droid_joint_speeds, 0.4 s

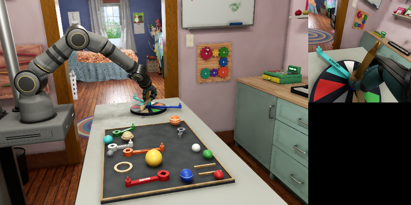R joints 3 45 17 88 46 28 -54, 558 209 64, -19 33 -92, 86 51 0, 28, tips 12 19 104, 18 60 105, 3 60 105. Torso joints 558. Base. Camera 403 -1028 421, 14 95 -29, 99 -17 -5

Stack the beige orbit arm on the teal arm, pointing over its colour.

[0.00, -0.02, -0.03, -0.03, -0.02, 0.05, 0.04, 0.50, 0.000, -0.025, 0.001, 0.001, 0.022, 0.002, 0.000, 0.022, 0.001, 0.000, 0.000, 0.000, 0.000]
